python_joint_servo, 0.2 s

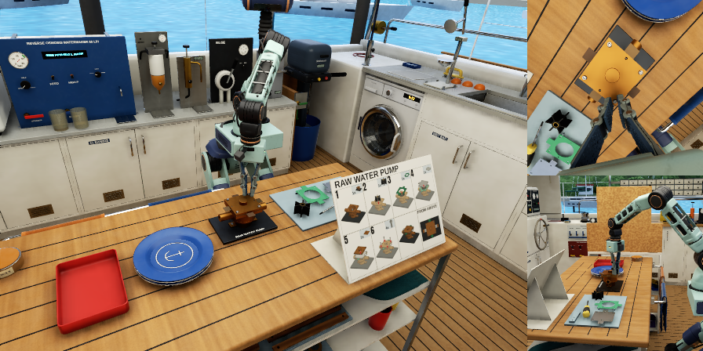R joints -4 34 -40 94 25 61 171, 501 -217 113, 1 -1 -100, -57 -82 0, 13. Torso joints 237. Base. Camera 1385 -662 745, -75 43 -50, 47 88 5
arm.servo_j([-0.075, 0.601, -0.706, 1.634, 0.432, 1.061, 2.991])
arm.gripper.move(0.013)
torso.move(0.237)
base.move(0.000, 0.000, 0.000)

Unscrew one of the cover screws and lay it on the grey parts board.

arm.servo_j([-0.070, 0.606, -0.702, 1.630, 0.432, 1.067, 2.982])
arm.gripper.move(0.007)
